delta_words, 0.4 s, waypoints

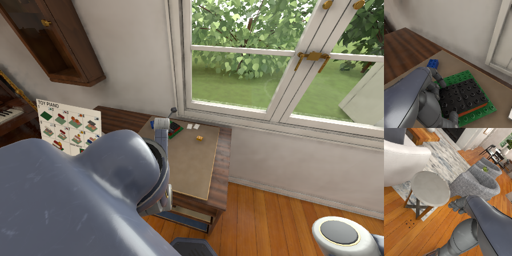R 526 355 -174, 2 100 1, 2 1 -100, 96, tips 15 -12 123, 21 106 124, 4 106 125, -13 107 122, -28 104 102. L -152 581 613, 32 88 36, 76 -1 -65, 36, tips 16 -12 112, 15 -81 113, 6 -45 63, -11 -43 57, -22 -42 52. Base. Head 48 43. Camera 1409, 0 68 73, 100 0 0

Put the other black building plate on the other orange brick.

R right 0 L down 7 near 2 tipaway 0 close 15t501482496i502517495m500500501r500500500l500500500 B500500500 E499500
